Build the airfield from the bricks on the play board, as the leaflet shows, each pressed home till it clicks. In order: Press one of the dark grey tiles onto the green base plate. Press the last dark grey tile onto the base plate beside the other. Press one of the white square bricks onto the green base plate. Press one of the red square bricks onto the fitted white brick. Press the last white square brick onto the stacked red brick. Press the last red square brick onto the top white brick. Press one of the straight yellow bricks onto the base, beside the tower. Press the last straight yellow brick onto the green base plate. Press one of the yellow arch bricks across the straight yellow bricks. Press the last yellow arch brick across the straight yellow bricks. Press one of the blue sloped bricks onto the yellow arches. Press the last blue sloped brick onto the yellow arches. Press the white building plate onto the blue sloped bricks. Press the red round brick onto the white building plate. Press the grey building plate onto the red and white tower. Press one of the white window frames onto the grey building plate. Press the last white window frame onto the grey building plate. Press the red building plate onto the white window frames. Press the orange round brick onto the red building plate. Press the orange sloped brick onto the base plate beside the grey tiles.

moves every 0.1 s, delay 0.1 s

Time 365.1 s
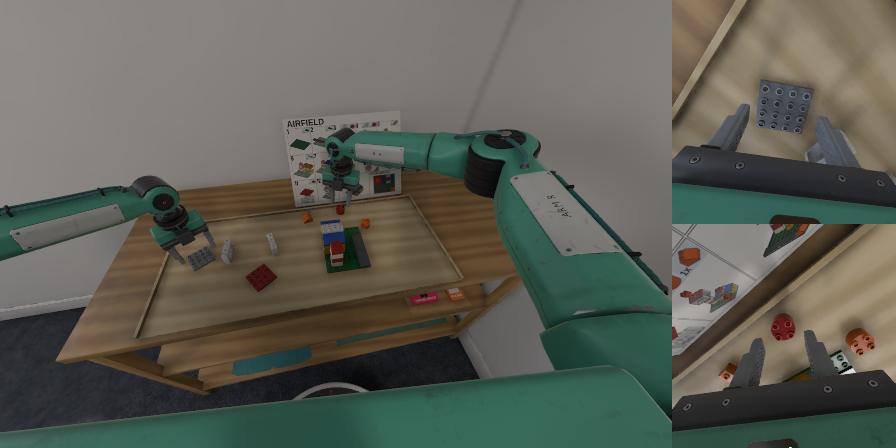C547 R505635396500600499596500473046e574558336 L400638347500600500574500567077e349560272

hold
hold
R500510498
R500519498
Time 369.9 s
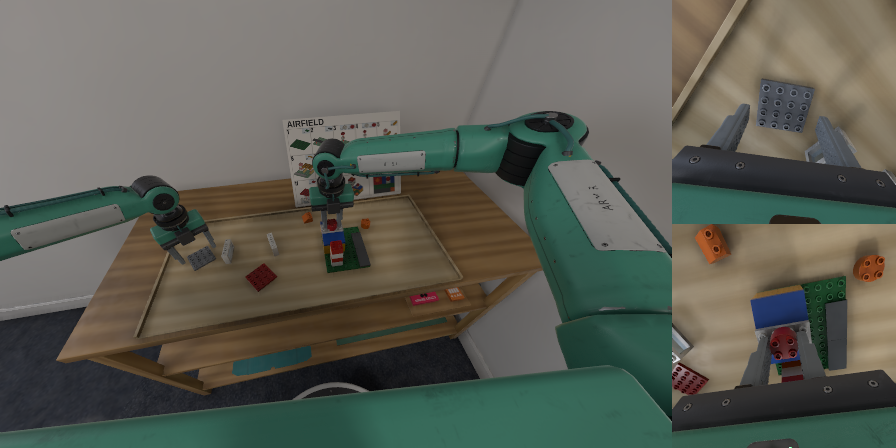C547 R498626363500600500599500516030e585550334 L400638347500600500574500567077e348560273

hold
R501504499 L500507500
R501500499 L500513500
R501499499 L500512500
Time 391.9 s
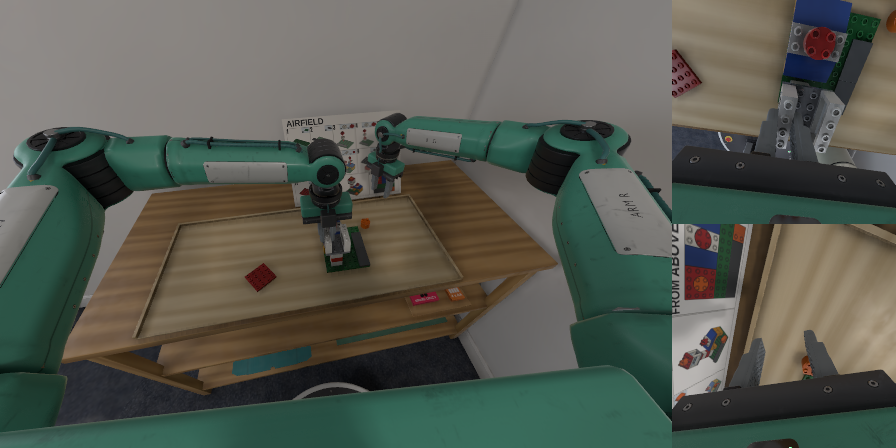C547 R539626400500600500563500422046e598551329 L496615341500600499599501516014e405550321

L500511499
hold
L500509499
hold
hold
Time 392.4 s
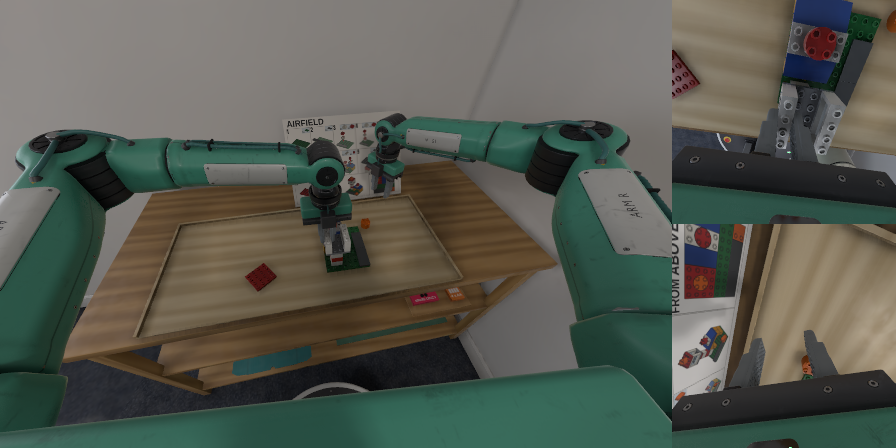C547 R539626400500600500563500422046e598551330 L496616342501600499599500516014e405551321

L500504499
L500500499
hold
L500500499500500500510
L499499499500500500508
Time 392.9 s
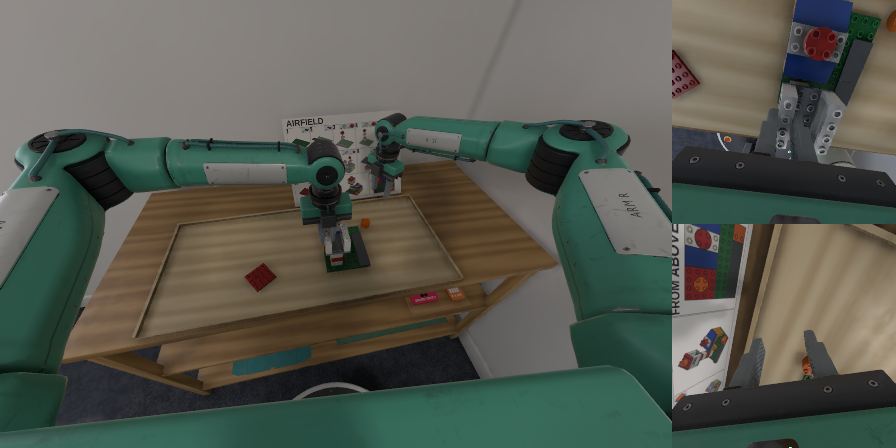C547 R539626400500600500563500422046e598551329 L496616341500600499599500516014e405550321

hold
hold
L500497498
L500487498
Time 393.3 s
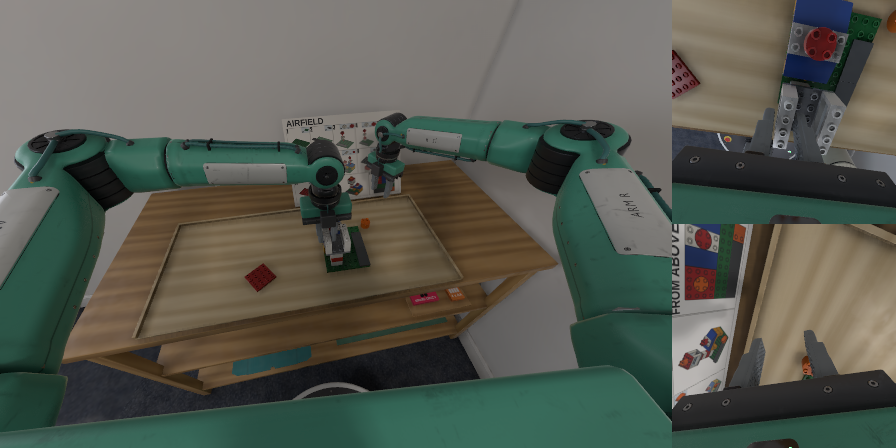C547 R539626400500600500563500422046e598551329 L496616341500600499599500516022e405551321

L499475499
L494468498501498500500
L486471496501495500518e488483493
L470492492500488500500e473493488
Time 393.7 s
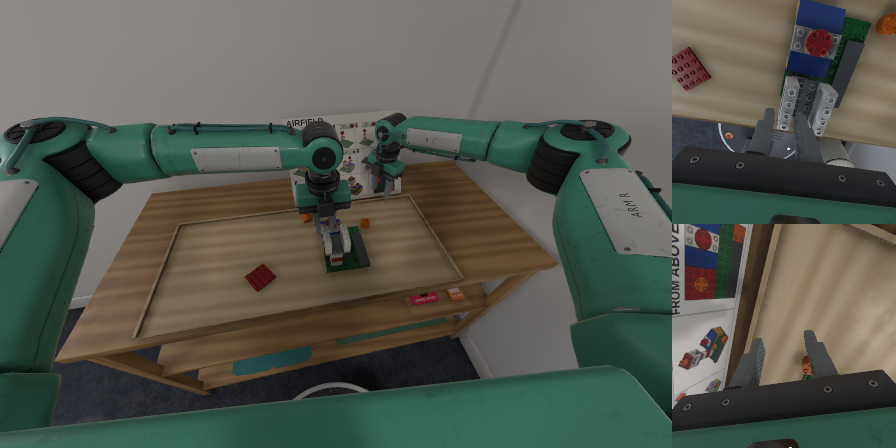C547 R539626400500600500563500422046e598551329 L494605341500600500598500518022e404546320

L453517488500482500540e458508482
L441537485500478500533e449520476
L435548484500475501516e445525470
L436552483500475501500e450527467
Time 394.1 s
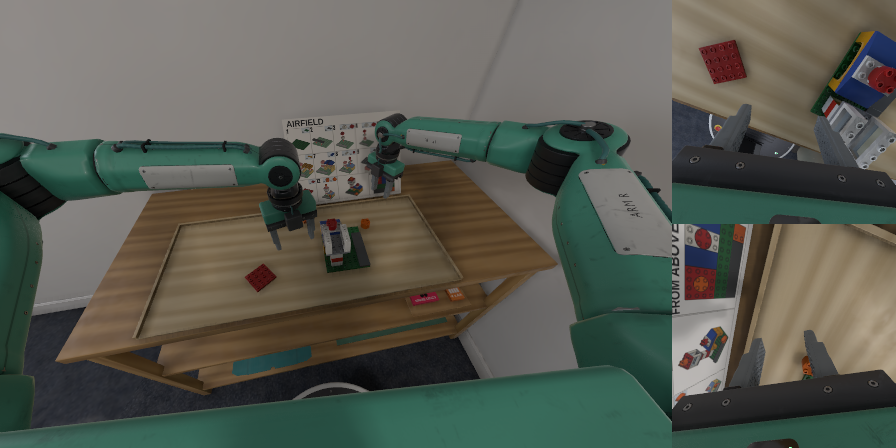C547 R539626400500600500563500422046e598551329 L473615336500600500589500546077e386548312

L442550484500477500500e455526465
L457540488500483500500
L473528492500490500500
L488515496500495501500
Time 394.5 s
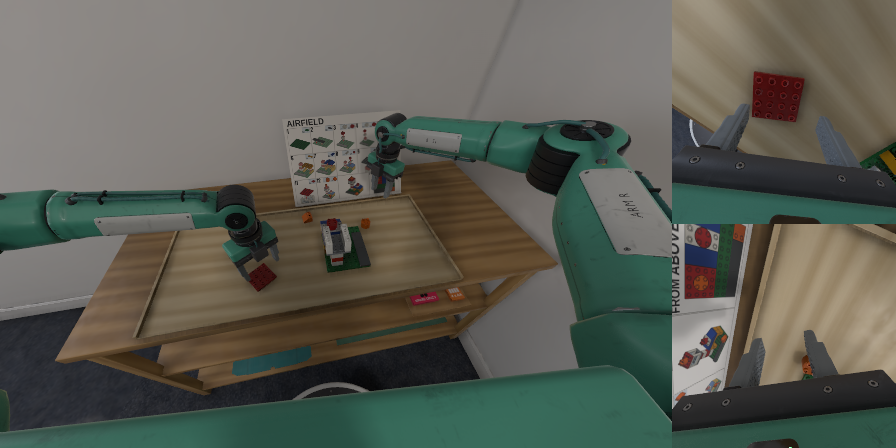C547 R539626400500600500563500422046e599551329 L450635331501600500571500570077e367558297

hold
hold
hold
L500507499
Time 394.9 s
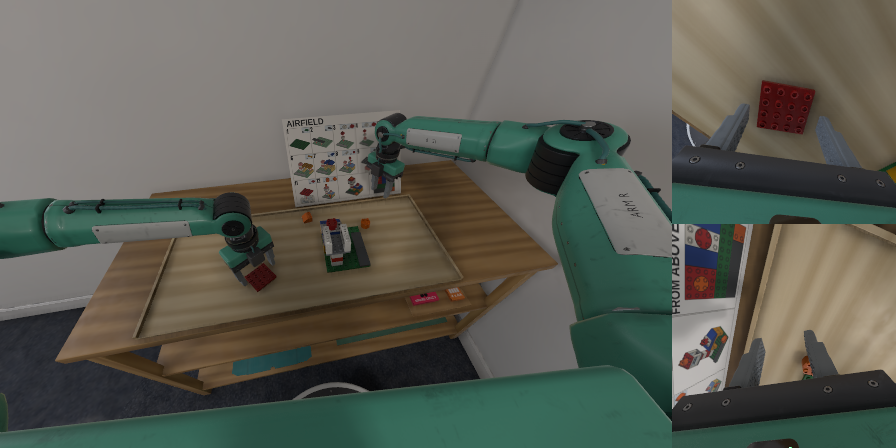C547 R539626400500600500563500422046e598551329 L448637330500600500569500572077e365560295

L500514499
L500513499
L500508499
L500503499
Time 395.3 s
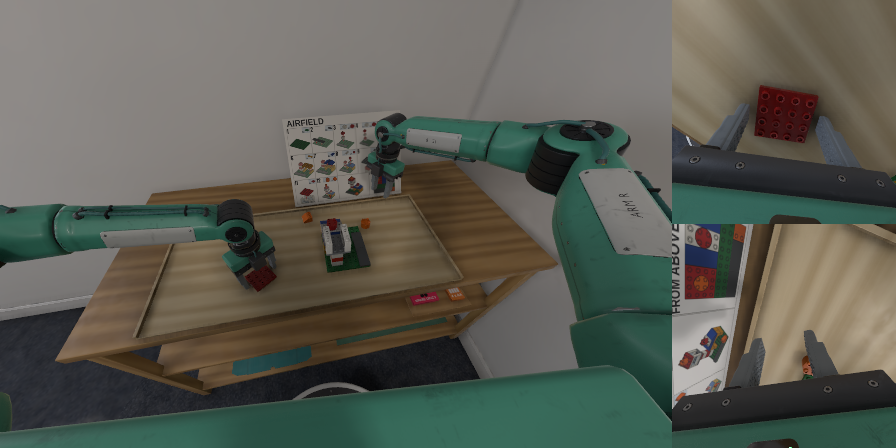C547 R539626400500600500563500422046e598551329 L448642330500600500569501572077e365563296

hold
L501500499500500500474
hold
L500499499
